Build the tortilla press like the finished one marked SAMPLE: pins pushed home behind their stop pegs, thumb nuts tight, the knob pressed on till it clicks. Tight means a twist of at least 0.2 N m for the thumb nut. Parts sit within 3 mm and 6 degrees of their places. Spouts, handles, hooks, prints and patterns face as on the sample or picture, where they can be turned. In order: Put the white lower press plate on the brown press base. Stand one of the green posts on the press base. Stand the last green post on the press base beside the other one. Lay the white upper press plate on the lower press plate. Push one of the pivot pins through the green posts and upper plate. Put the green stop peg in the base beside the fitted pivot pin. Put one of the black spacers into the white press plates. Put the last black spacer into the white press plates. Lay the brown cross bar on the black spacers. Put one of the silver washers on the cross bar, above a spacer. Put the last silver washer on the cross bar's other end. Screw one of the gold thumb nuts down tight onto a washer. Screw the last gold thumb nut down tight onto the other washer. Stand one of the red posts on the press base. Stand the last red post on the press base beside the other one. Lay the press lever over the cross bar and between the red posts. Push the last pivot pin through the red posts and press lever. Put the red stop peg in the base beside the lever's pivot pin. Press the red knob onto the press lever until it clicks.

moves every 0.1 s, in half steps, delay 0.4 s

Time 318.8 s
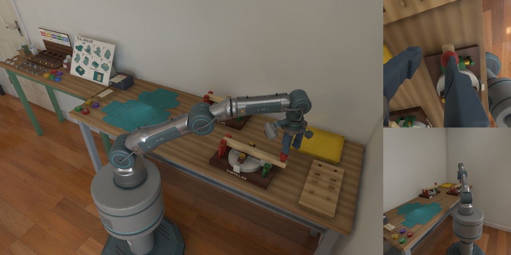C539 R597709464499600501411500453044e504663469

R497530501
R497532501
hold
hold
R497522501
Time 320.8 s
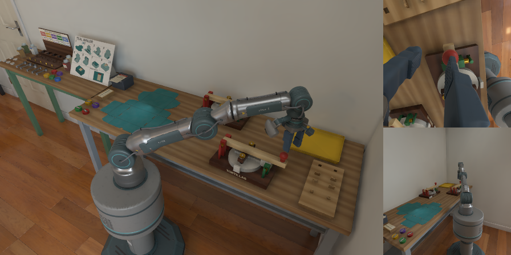C539 R598703464500600501412500453058e510673469

R493498501
R488492501e482468500
R477486501e459420501
R463474501e445408501
R449464503e440408503
R440456503e433412504
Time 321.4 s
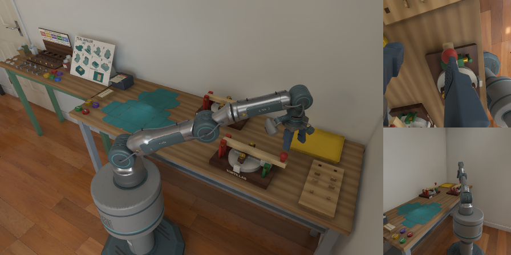C539 R597703464499600501412500453070e509671469

R433450504e433420504
R431448503e435434504
R433450503
R436452503500500500500
R449462503
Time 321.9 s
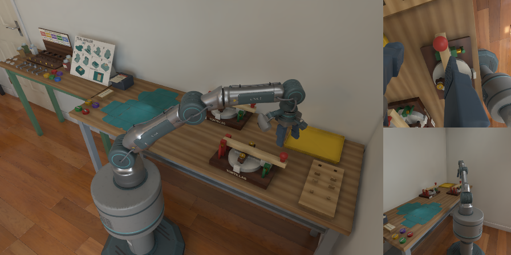C539 R586694465500600501411500453070e491644470

R465472502
R481486501
hold
hold
R498498499
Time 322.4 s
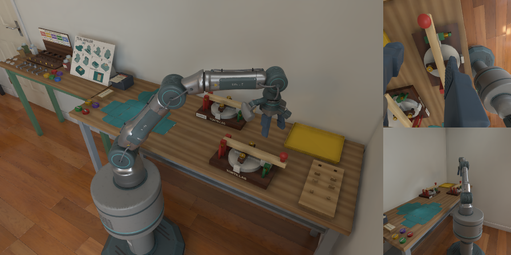C539 R570683465500600501411501453070e476631471

hold
hold
hold
hold
hold
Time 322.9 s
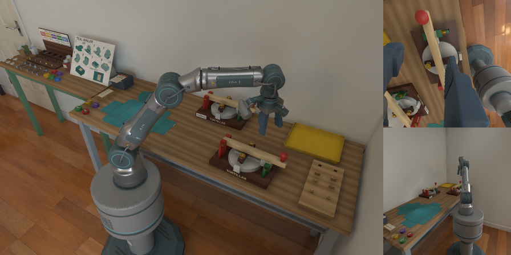C539 R569682465500600501411500453070e476631471

hold
hold
hold
hold
hold
